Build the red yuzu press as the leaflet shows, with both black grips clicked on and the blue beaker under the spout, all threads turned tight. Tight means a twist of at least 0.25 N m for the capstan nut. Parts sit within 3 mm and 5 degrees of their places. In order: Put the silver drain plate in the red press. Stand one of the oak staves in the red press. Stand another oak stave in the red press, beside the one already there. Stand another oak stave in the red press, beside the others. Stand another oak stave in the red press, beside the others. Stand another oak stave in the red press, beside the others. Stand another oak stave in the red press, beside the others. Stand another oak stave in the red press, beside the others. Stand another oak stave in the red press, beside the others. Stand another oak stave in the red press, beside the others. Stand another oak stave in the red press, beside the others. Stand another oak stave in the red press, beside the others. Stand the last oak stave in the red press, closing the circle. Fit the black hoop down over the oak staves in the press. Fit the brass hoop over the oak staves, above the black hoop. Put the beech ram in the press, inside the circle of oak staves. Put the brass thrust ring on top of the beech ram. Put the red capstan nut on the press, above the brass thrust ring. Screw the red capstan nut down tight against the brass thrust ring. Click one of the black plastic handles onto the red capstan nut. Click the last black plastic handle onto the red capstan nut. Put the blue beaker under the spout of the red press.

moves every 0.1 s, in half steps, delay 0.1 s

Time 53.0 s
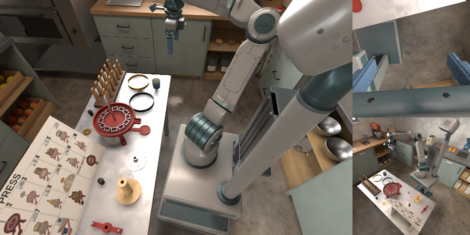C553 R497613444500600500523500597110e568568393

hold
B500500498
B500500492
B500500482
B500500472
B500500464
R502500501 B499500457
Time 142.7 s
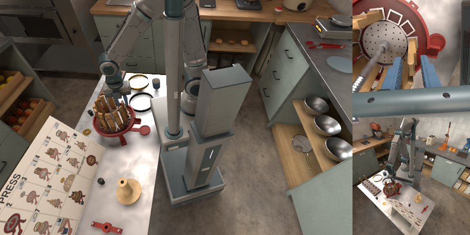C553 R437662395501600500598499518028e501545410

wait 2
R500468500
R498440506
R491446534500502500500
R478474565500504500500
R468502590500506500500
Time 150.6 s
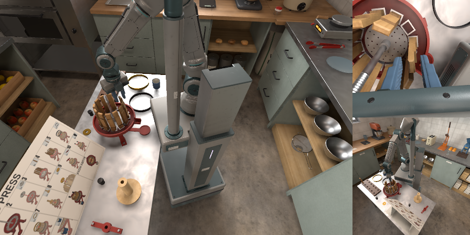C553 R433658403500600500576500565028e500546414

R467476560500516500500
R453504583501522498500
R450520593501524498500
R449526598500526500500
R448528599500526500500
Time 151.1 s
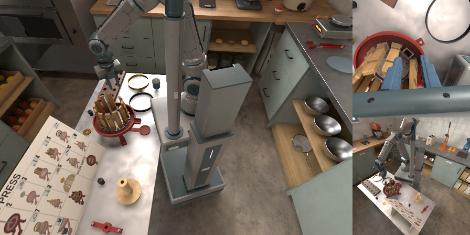C553 R422655422501600500586499551028e497547418

R448528599502526501500
R448528597502524501500
R448528597502524501500
R446528598502526501500
R448528597500526503500
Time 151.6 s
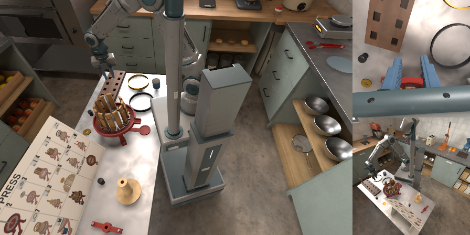C553 R408663448501600500596499529028e481555430

R448528597499526502500
R448526597500526500500
R446528598502526501500
R448528597502524501500
R451526599502524501500
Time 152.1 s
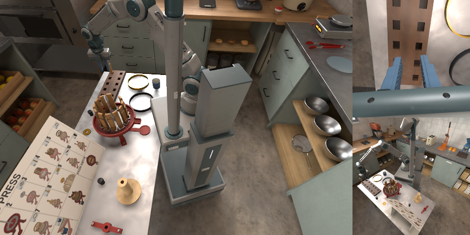C553 R395670471500600499600500508028e466569442

R461522602502520501500
R474516605502514501500
R492514609
R504518601499502502500
R505532563
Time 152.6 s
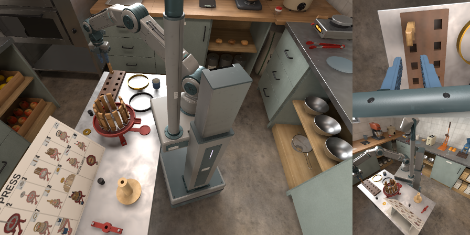C553 R386676502500600499600500492028e457588456

R503542525
R500530503
R500510500
hold
hold
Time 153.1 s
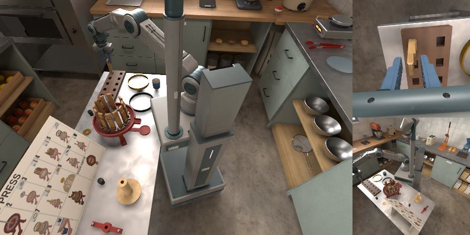C553 R387682507500600499600500492028e456595462

R500500500500500500472
hold
hold
hold
R501496498
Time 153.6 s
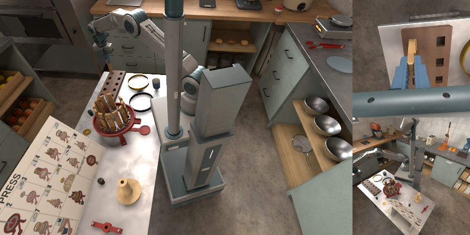C553 R387682507500600499600500492008e456595462

R501474496
R504452488502496501500
R520452462500482500500
R538466431498470499500
R549474414500462500500
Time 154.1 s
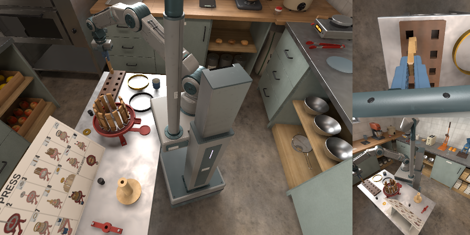C553 R389674502500600499600500501008e459588459

R551474405500456500500
R554474402498454499500
R554474402500456497500
R554474402498456499500
R554472402498456499500
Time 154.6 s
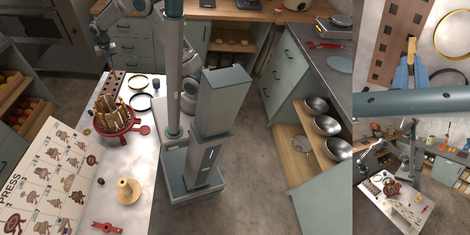C553 R402668479500600500593500536008e472567447

R554474402500456500500
R554474402500456500500
R554474402498456499500
R552474403498456499500
R552474403498454499500
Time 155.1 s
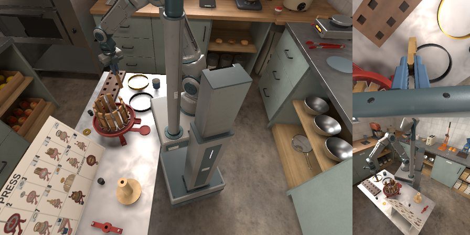C553 R417661453499600500571501571008e488553434

R554474402500456497500
R546476398500460497500
R535478397500464500500
R509486394500476500500
R486492396498488499500
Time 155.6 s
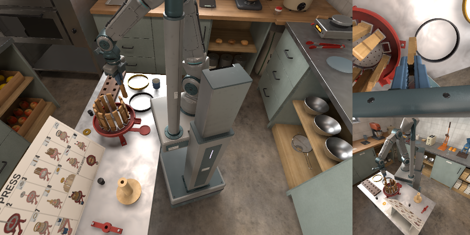C553 R430654424500600501536500593008e502546421

R477502417
R480504445
R490502474499500502500
hold
hold
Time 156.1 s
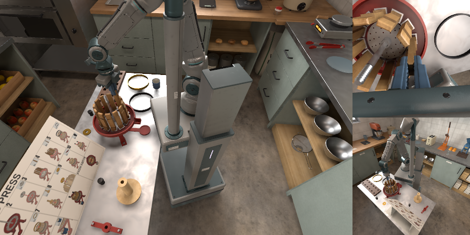C553 R426655408500600500533500594008e498546418

R500500500
R500504500
R500518500
R499530502
R499534502
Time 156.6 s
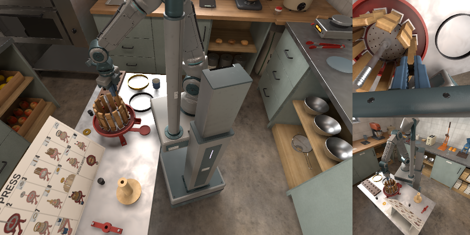C553 R426657408500600500534500594008e497547419

R500528500
R500516500500500500500
hold
hold
R500502500500500500520
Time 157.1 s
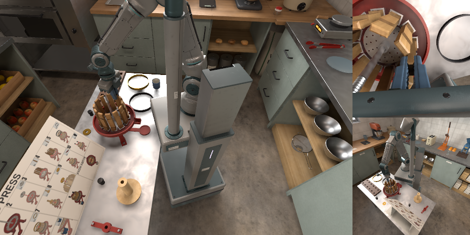C553 R426662408500600500533500594008e493548420

hold
hold
hold
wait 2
R500472500
R500444500
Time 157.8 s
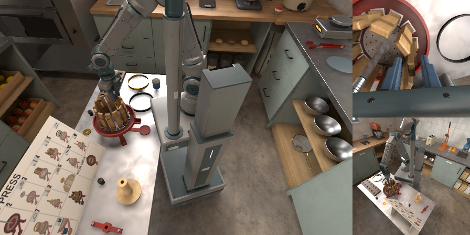C553 R426662408501600500533500594028e493548420

R500438500
R500454500
R499476502
R500492500
hold
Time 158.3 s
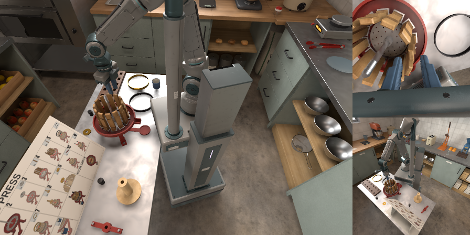C553 R426650408500600500533500594028e500546418

R500500500
hold
R500490500e501490498
R500476500e501476498
R500462500e501462498
R500452500e504456498
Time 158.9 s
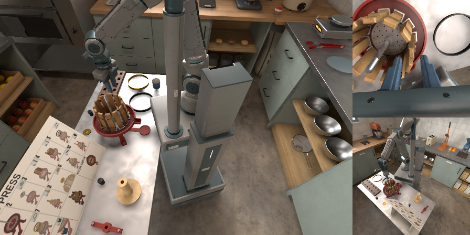C553 R426646408500600500533500594028e501544417

R500448500e507456498
R500454500e503458500
R502458501e500458500
R500458500e500458500
R500460500e500458500
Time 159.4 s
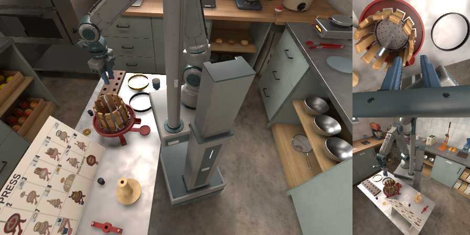C553 R426634408500600500533500594028e501532417

R500460500e500458500
R502464501e499458502
R500474500e495462503
hold
hold
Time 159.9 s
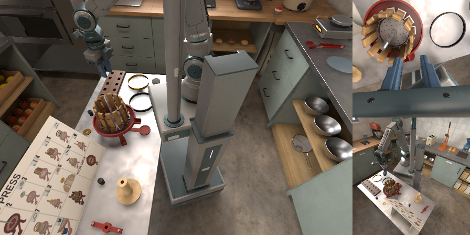C553 R426625408500600500533500594028e501521417

hold
hold
hold
hold
B500500507
B500500519
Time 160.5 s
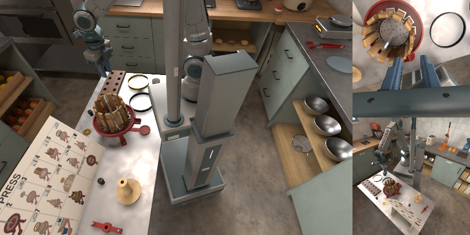C553 R426625408500600500533500594028e500521417

B500500534
B500500546
R501498498 B500500556
R501498498 B500500564
B500500570
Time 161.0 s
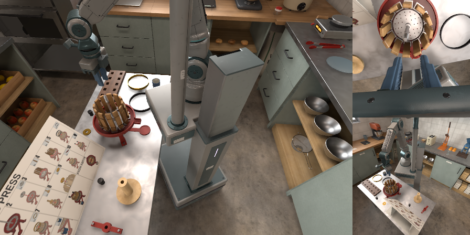C553 R425625394501600500521500598028e498521413

B500500575
R501500498 B500500579
B500500580
B500500578
B500500573
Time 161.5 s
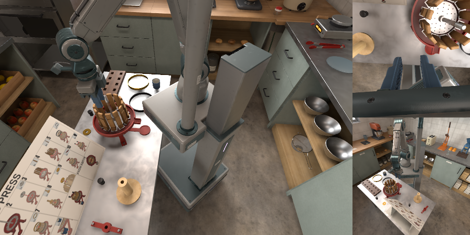C553 R431625362501600500491500600028e495521404

R499500502 B501500567
B501500558
B500500549
B500500537
B500500525
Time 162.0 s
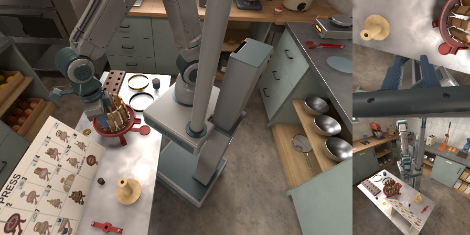C553 R441625342501600500469500595028e494521396

B500500512
R499500504 B498500508
B494500517
B489500534
R504500495 B484499550
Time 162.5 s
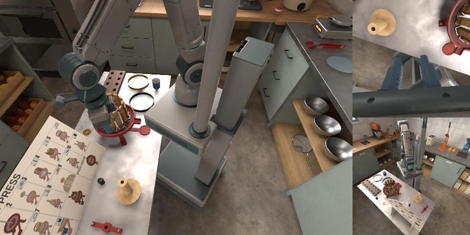C553 R446625336501600500463500593028e495521393

B480499561
B477499568
B476498570
B476498570
B478499563
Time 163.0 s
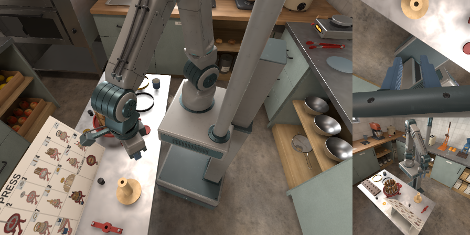C553 R473625312501600500442500581028e506521380

B482499552
B487499540
B492500526
hold
R496498502
